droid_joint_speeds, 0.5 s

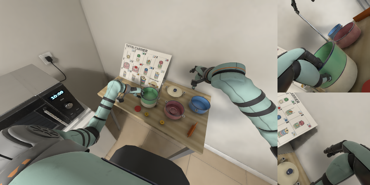R joints 54 41 -35 115 60 -99 78, 535 -111 265, 31 7 -95, 93 20 32, 81, tips 13 -10 103, 18 89 104, 3 90 105. L joints 16 14 3 102 85 -91 -18, 469 156 77, 18 -30 -94, -52 78 -35, 0, tips 12 -35 104, 17 -45 105, 3 -45 105. Torso joints 355. Base. Head 20 47. Camera 84 27 593, 61 23 -75, 34 -94 -1

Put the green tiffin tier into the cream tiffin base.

[0.00, 0.00, 0.00, 0.00, 0.00, 0.00, 0.00, 0.00, 0.000, 0.000, 0.000, 0.000, 0.000, 0.000, 0.000, 0.000, 0.000, 0.00, 0.00, 0.00, 0.00, 0.00, 0.00, 0.00, 0.70, -0.001, 0.050, 0.007, 0.000, -0.042, 0.007, -0.001, -0.034, 0.005, 0.000, 0.000, 0.000, 0.000, 0.00, 0.00]
